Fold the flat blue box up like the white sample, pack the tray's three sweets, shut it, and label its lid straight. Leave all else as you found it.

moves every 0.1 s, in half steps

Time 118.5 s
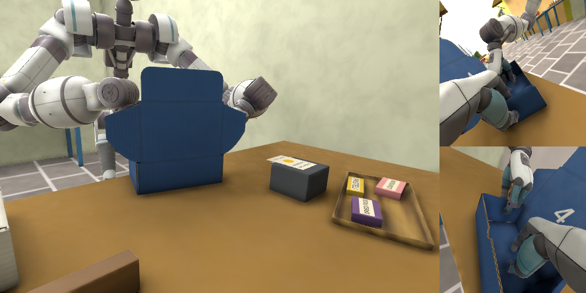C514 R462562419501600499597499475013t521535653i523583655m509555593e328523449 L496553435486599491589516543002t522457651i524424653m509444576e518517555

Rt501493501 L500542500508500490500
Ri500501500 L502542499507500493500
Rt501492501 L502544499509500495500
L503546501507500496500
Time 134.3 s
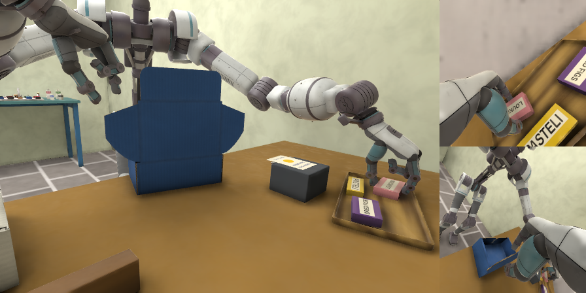C514 R440503384529594519533471590023t521528653i522588655m509555593e344487421 L620559408510599512426500567032t521479653i522405655m508446586e550506525

Lm501500496
hold
Lt501490499m500500496
L501498502
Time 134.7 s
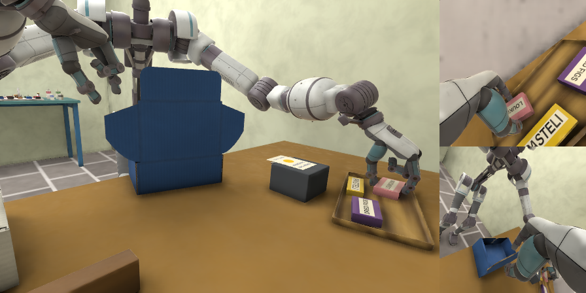C514 R440503384529594519533471590023t521528653i522588655m509555593e344487421 L620559408510599512426500567032t521479653i522405655m509446582e550506525

hold
Lm500498498
hold
hold
L500486500
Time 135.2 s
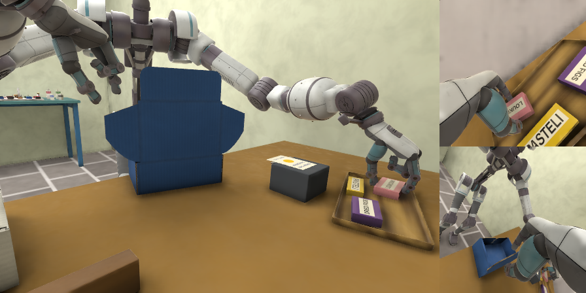C514 R440503384529594519533471590023t521528653i522588655m509555593e344487421 L620559408510599512426500567033t522479653i522405655m509444579e550506526

L500468500
L500440500
L498422501e520474506
L492412502500502500500e522472510
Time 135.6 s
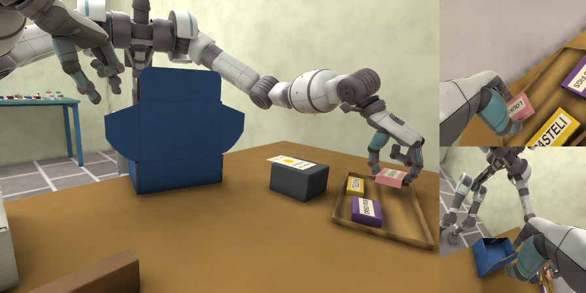C514 R440503384529594519533471590023t521528653i522588655m509555593e344487421 L620549409511599512426500567033t522479653i522405655m509444578e553503527

L485418507500506500500
L472432512500512500500
L458448519501518502500
L440468528501524502500
